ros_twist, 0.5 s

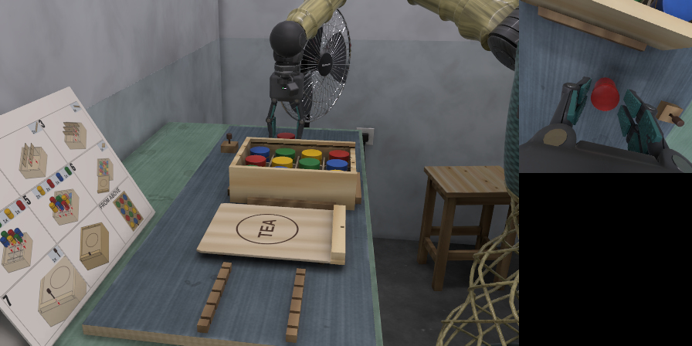R 598 -366 85, 0 0 -100, 95 -31 0, 57. Base. Camera 857 827 469, -14 -91 -38, -99 16 -1

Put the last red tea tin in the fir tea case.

twist: {linear: {x: 0.000, y: 0.000, z: 0.000}, angular: {x: 0.00, y: 0.00, z: 0.00}}
gripper: {position: 0.034}
cmd_vel: {linear: {x: 0.000, y: 0.000}, angular: {z: 0.000}}
